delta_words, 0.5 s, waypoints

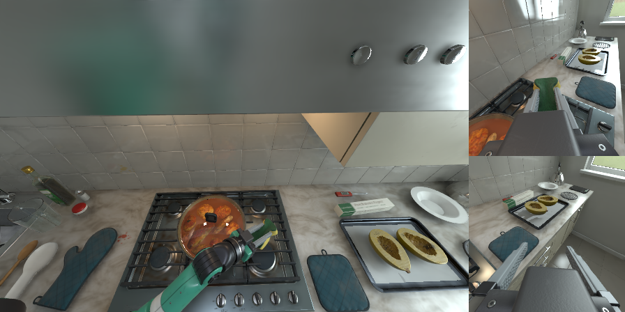R 389 615 -57, 69 54 48, 57 0 -82, 80. L 109 576 247, 73 42 54, 59 0 -80, 29. Base. Head 55 41. Camera 1727, 0 66 75, 100 0 0

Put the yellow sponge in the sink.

R left 1 L down 1 close 2 B465523500
